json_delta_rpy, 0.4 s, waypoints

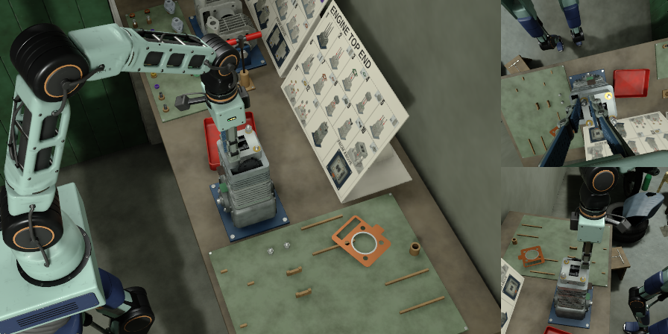R 441 117 255, 1 0 -100, -5 100 0, 21. Base. Camera 258 -830 1469, 14 58 -80, 95 -31 -7

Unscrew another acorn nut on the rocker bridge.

{"arm": {"position": {"x": 0.2, "y": -0.7, "z": -0.4}, "rotation": {"roll": 0.0, "pitch": 0.0, "yaw": -19.0}}, "base": {"forward": 0.1, "left": -0.1, "turn_left": 0.0}}
